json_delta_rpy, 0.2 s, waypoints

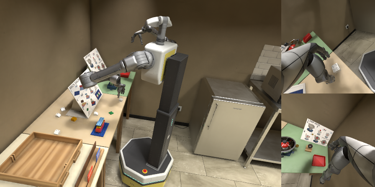R 505 -457 471, 0 0 -100, 100 0 0, 104, tips 9 -10 133, 25 112 135, 7 113 135, -11 113 131. L 365 13 73, 0 0 -100, -19 98 0, 68, tips 12 -9 134, 26 -93 136, 7 -93 135, -11 -44 72. Base. Camera -467 1309 951, 38 -79 -48, -87 -49 11

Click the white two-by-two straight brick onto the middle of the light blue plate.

{"right": {"position": {"x": -0.2, "y": 0.3, "z": 0.2}, "rotation": {"roll": 0.0, "pitch": -0.1, "yaw": 0.0}}, "left": {"position": {"x": 2.7, "y": -5.6, "z": -1.7}, "rotation": {"roll": 0.0, "pitch": 0.2, "yaw": -2.1}, "thumb": {"thumb_x": -0.2, "thumb_y": 0.2, "thumb_z": 0.0}, "index": {"index_x": 0.0, "index_y": 0.2, "index_z": 0.0}, "middle": {"middle_x": 0.0, "middle_y": 0.2, "middle_z": 0.0}, "ring": {"ring_x": 0.0, "ring_y": -0.7, "ring_z": -0.5}}}
